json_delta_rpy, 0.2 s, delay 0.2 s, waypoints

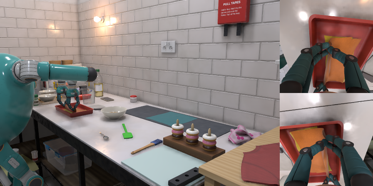R 437 -48 815, 0 2 -100, -97 22 0, 0, tips 0 -4 146, 12 6 148, -12 5 148. L 470 142 813, 0 1 -100, 99 -14 0, 0, tips 0 11 145, 12 0 145, -12 0 147. Base. Camera -530 -1535 1246, 74 65 -19, 66 -75 -2

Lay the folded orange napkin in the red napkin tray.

{"right": {"position": {"x": -8.6, "y": 1.2, "z": -14.1}, "thumb": {"thumb_x": 0.0, "thumb_y": 14.5, "thumb_z": -7.8}, "index": {"index_x": 0.0, "index_y": -12.8, "index_z": -5.8}, "middle": {"middle_x": 0.0, "middle_y": -13.3, "middle_z": -6.6}}, "left": {"position": {"x": -8.1, "y": 1.6, "z": -14.1}, "rotation": {"roll": 0.0, "pitch": 0.0, "yaw": -0.2}, "thumb": {"thumb_x": 0.0, "thumb_y": -10.8, "thumb_z": -4.8}, "index": {"index_x": 0.0, "index_y": 7.3, "index_z": -3.5}, "middle": {"middle_x": 0.0, "middle_y": 10.2, "middle_z": -5.0}}, "base": {"forward": 0.8, "left": -0.1, "turn_left": 0.0}}
